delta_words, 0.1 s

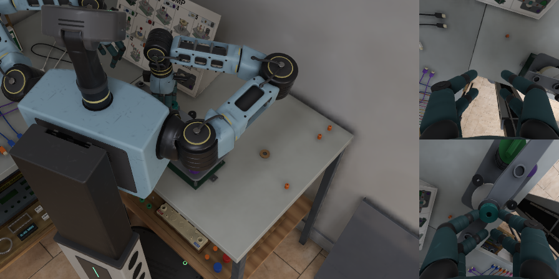R -130 1002 864, 0 100 0, -13 0 -99, 26, tips 18 -21 131, 19 20 130, -19 9 127, -19 -9 127. L -313 970 1022, 0 100 0, 92 0 -40, 38, tips 19 27 131, 19 -27 131, -19 -27 131, -19 27 131. Base. Camera 1230, 0 81 59, 100 0 0

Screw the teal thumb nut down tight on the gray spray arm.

R down 1 away 1 open 3t500498500i500502500m500502500r500498500 L right 0 tipaway 0 open 1t500500500i500500500m500500500r500500500 B500500500
